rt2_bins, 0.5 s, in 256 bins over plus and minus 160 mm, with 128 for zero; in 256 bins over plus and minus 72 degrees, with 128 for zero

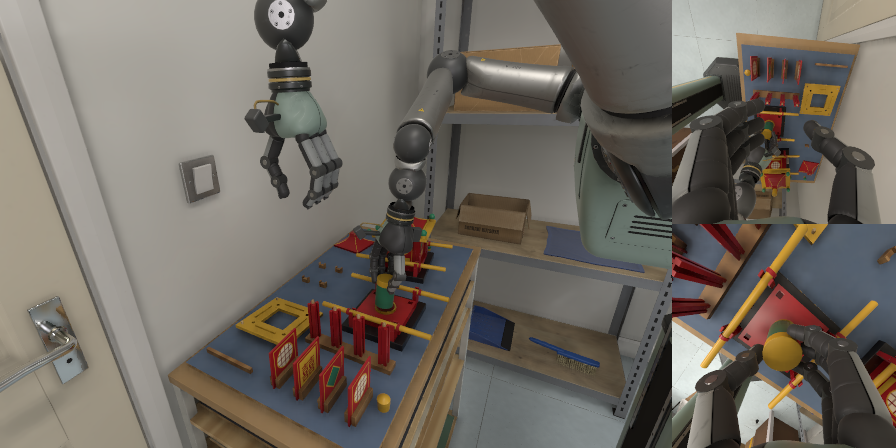R 452 27 123, 14 10 -98, 70 -72 3, 38, tips 0 -30 145, 23 13 146, 0 25 146, -23 12 147. L 506 254 397, 0 0 -100, 100 0 0, 45, tips 0 32 145, 23 -30 147, 0 -30 147, -23 -30 147. Base. Camera 188 670 556, 48 -79 -39, -86 -51 -5

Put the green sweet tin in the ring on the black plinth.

0 130 127 123 122 134 128 209 128 128 128 128 128 128 128 128 128 128 127 128 128 128 128 128 128 128 163 128 128 128 128 128 128 128 128 128 128 128 128 128 128 128
